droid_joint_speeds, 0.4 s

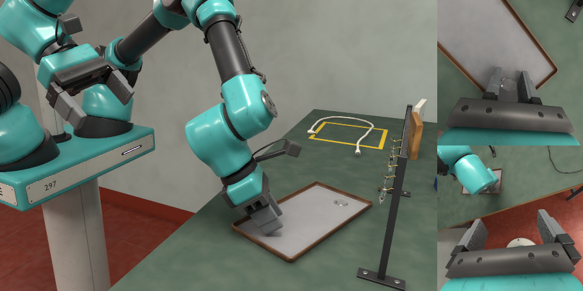R joints -8 4 138 68 -16 115, 439 -234 234, 71 9 -69, -7 -98 -19, 94. L joints -27 66 74 113 -45 95, 697 -103 25, 51 21 -84, 37 -93 0, 32. Camera 902 -656 377, -47 82 -34, 87 49 0

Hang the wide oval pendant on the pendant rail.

[0.00, 0.00, 0.00, 0.00, 0.00, 0.00, 0.00, 0.07, -0.18, 0.12, 0.05, 0.20, -0.40, 0.72]
